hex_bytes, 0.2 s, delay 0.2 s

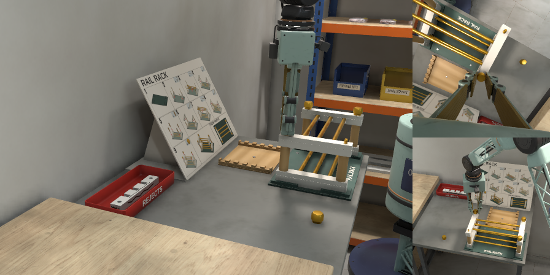R 220 347 1144, 0 100 0, -7 0 -100, 26. Base. Camera 1316, 1 32 95, 100 -3 0

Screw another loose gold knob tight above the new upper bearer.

7FE8048048067FDBEFE99800800800
